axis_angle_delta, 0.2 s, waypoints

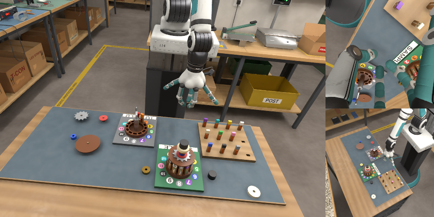R 415 82 165, 0 -1 -100, 96 -29 1, 23, tips 0 -20 147, 112 -36 130, 12 16 147, -11 15 147, -113 -37 129. Base. Camera 1102 -19 639, -80 0 -60, -6 99 8

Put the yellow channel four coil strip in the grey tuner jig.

position: -0.7 11.0 -3.0; rotation: 0.08 0.01 1.00 5.0; gripper: 2.3; thumb: 0.0 0.0 0.0; index: 0.2 0.0 -0.2; middle: 0.0 0.0 0.0; ring: 0.0 0.0 0.0; little: 0.1 0.1 0.0
base: 0.0 -0.1 0.0
